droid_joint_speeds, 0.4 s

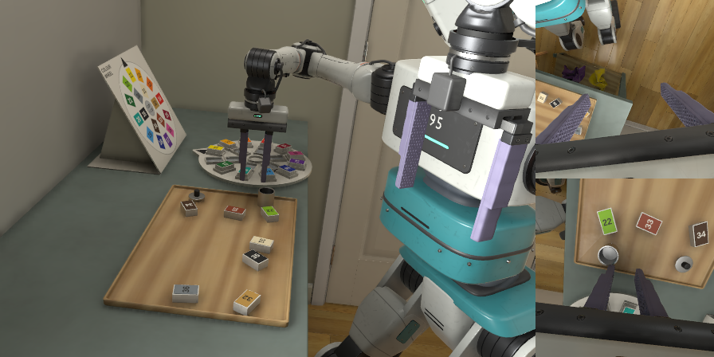R joints 81 83 -73 131 -86 97 -18, 321 -343 70, 0 -1 -100, 91 -42 0, 37. L joints 142 52 -100 113 -49 105 -116, 319 222 285, 0 0 -100, 0 100 0, 128. Torso joints 268. Base. Camera 760 633 551, -40 -82 -41, -91 40 8

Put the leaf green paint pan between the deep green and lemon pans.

[0.16, -0.55, -0.19, 0.18, 0.00, -0.01, -0.07, 0.71, 0.00, 0.00, 0.00, 0.01, 0.00, -0.01, 0.00, 0.00, 0.004, 0.000, 0.000, 0.000]
